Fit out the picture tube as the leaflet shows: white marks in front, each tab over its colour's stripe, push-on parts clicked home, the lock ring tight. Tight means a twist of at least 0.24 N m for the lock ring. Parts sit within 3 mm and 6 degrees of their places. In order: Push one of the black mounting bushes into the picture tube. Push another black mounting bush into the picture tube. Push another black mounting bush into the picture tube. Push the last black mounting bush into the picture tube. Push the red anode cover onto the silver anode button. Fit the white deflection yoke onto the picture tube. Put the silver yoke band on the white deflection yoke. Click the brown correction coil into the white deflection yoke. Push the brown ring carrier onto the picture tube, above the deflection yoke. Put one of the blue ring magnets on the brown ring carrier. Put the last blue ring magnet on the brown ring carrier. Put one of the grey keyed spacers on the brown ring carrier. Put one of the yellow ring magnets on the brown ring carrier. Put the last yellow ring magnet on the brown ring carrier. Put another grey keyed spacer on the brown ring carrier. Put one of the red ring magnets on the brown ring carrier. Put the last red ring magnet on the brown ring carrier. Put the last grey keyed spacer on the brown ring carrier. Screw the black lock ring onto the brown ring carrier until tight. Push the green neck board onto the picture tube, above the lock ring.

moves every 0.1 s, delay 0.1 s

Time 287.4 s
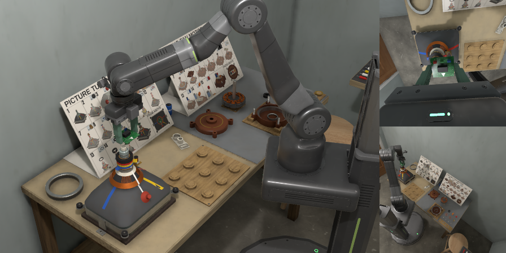C536 R452732558501600501561499579055e535634564

R499499498
hold
hold
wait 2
R502499502
R502499503
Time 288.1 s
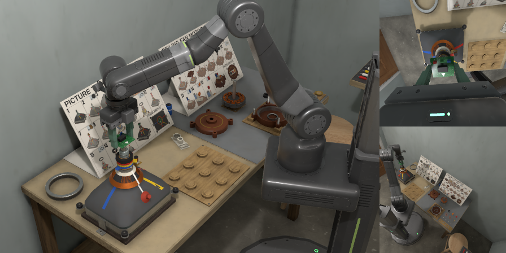C536 R450733555501600500561499579055e534635563

hold
hold
hold
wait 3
R502504500499500500500
R502509500498500500500
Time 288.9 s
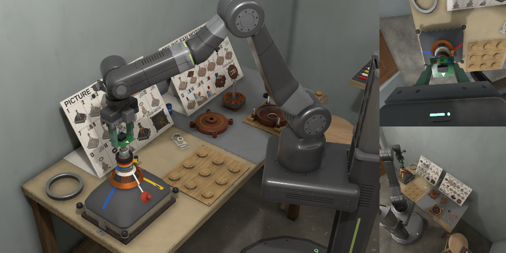C536 R451733555501600500561500579055e533635563

R501509500
R501507501
R501507501
R501509501
R501509500
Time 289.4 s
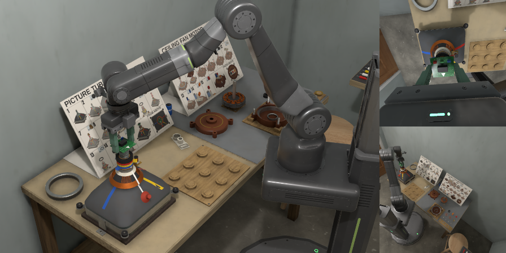C536 R451738555501600498561501579055e532636563

R501511500
R501515500
R501518500
R501519501
hold
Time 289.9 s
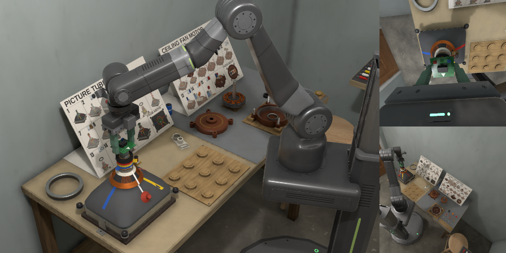C536 R451738555500600498561502579055e531636562

hold
R501508501
R501498501
R501496501
hold
hold
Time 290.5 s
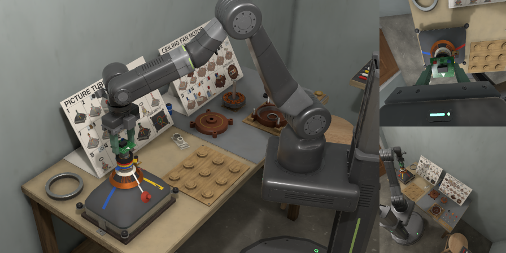C536 R451738555500600498561502579055e532636563

R501496501500500499510
hold
hold
hold
hold
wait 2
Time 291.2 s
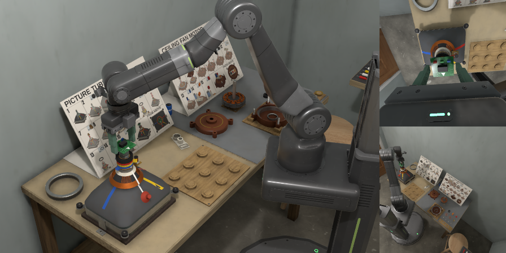C536 R450738555501600498561501579065e532636563

hold
hold
hold
R501500500
hold
R501499500
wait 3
R501496501
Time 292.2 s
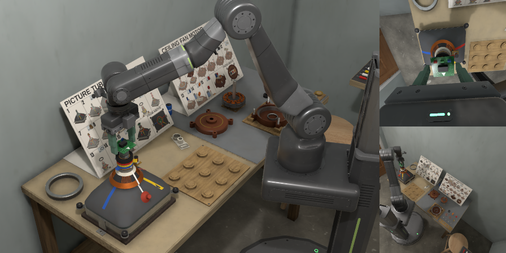C536 R450738555501600498561501579065e532636563

R502490501500500500505
R508477502
R517468503501500500511
R532475505
R546488507500500500513
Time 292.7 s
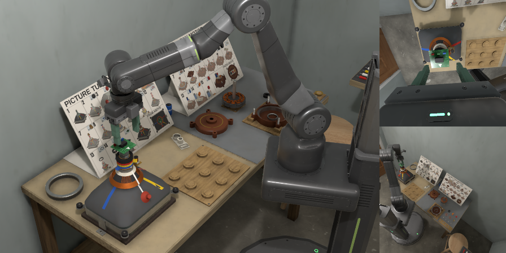C536 R458727556501600499561500579076e541630565

R552497508
R553500508501499500506
R552502508
R550502508501500500500
R540502506
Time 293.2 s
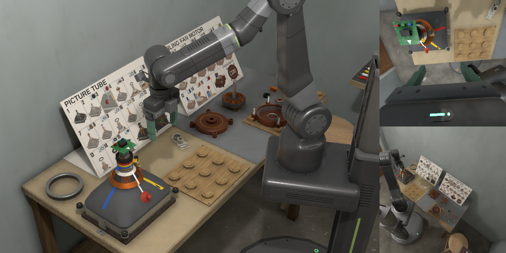C536 R486727560500600500561500579088e564620570

R526501504500500500500
R512501502
R504500501500500500503
hold
hold
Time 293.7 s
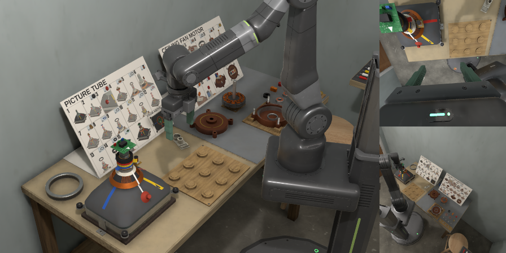C536 R493727561500600500561500580089e570619572

hold
hold
hold
hold
R500500500
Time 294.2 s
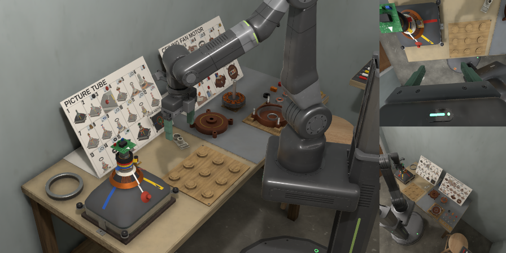C536 R493727561500600500561500580091e570619572

hold
hold
hold
hold
hold
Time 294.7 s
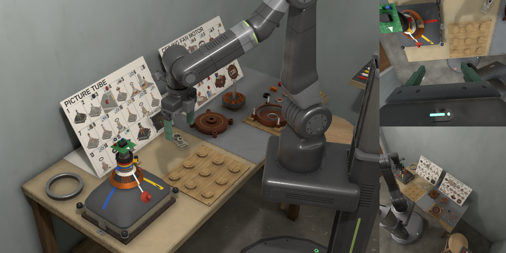C536 R493728561500600500561500580091e570619572

done
